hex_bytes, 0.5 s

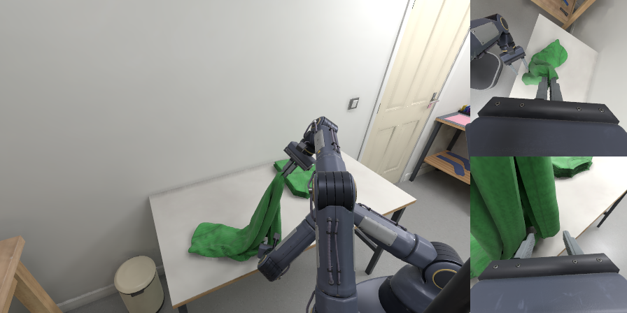R 165 913 681, 22 53 82, 97 0 -26, 58. L 181 566 739, -55 83 -5, -58 -34 74, 5. Base. Camera 1016, 0 55 84, 100 1 0

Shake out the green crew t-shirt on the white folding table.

8367DF9CF8008088045FA800800800800800800FFF800800800
